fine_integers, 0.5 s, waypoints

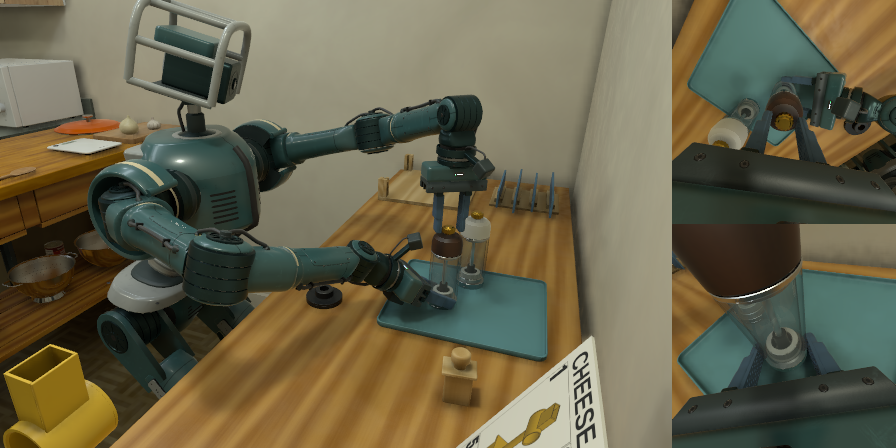R 562 33 23, 65 57 -50, 67 -75 0, 58. L 567 37 174, 0 0 -100, -87 -50 0, 34. Base. Camera 702 -816 528, -36 85 -39, 92 39 0
56231,3264,2305,-22925,-8775,-13208,5791,56737,3714,17353,27211,-15685,86,3381,0,0,0

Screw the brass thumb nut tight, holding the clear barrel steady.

56205,3274,2300,-22933,-8783,-13191,4844,56724,3696,17358,27088,-15892,84,1581,7,2,0
